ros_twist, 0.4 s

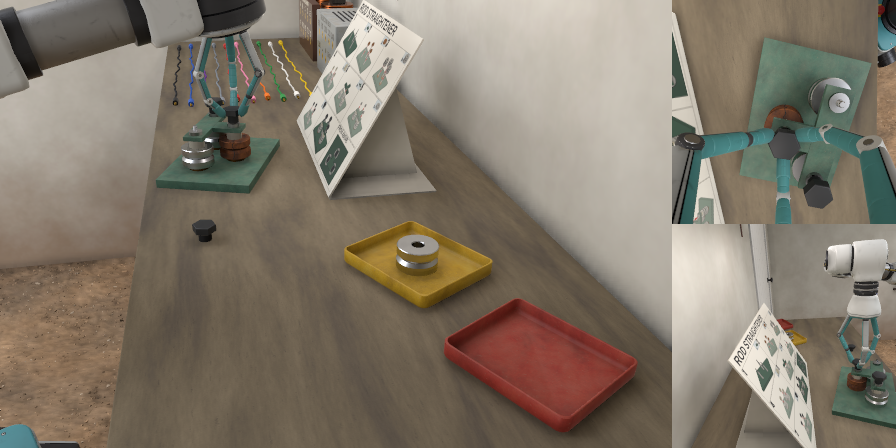R 601 23 112, 0 0 -100, -47 89 0, 25, tips 0 -19 198, 16 10 199, -17 9 199. Base. Camera 72 -1002 465, 53 71 -46, 80 -60 0

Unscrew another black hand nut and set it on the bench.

twist: {linear: {x: 0.001, y: 0.000, z: 0.001}, angular: {x: -0.01, y: 0.00, z: 2.09}}
gripper: {position: 0.010}
thumb: {thumb_x: 0.000, thumb_y: 0.025, thumb_z: -0.010}
index: {index_x: -0.028, index_y: -0.020, index_z: -0.017}
middle: {middle_x: 0.032, middle_y: -0.017, middle_z: -0.017}
cmd_vel: {linear: {x: 0.000, y: 0.000}, angular: {z: 0.000}}
